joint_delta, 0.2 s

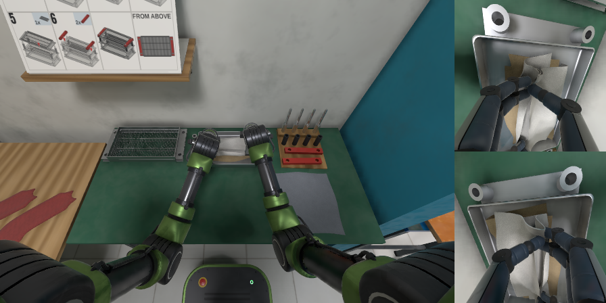R joints -15 14 96 -14 -62 -163, 639 -98 840, 18 0 -98, -98 1 -18, 0, tips 0 13 137, 12 22 145, -12 17 144. L joints -20 11 99 -19 -56 -157, 627 68 839, 27 -1 -96, 96 0 27, 0, tips 0 5 141, 12 -7 144, -12 -6 145. Torso joints 578. Base. Head 0 55. Camera 106 0 1573, 57 0 -82, 0 -100 0

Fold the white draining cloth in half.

R499498505503489499500t500500499i500490496m500495498 L501501502507491493500t500491495i500508496m500510495 B500500500
